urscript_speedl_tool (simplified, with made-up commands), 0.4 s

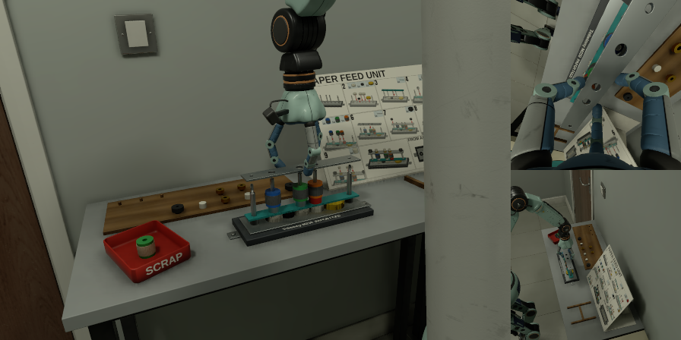R 77 236 677, 0 100 0, -33 0 94, 54, tips 0 -26 147, 34 21 146, -33 22 147. Base. Camera 357, -2 34 94, 100 7 0

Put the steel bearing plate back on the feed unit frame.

speedl(in_tool([0.002, -0.002, 0.014, -0.02, -0.04, 0.00]), a=5)
rq_move(184)
set_thumb([0.000, 0.000, 0.000])
set_index([0.000, 0.000, 0.000])
set_middle([0.000, 0.000, 0.000])
set_base([0.000, 0.000, 0.000])
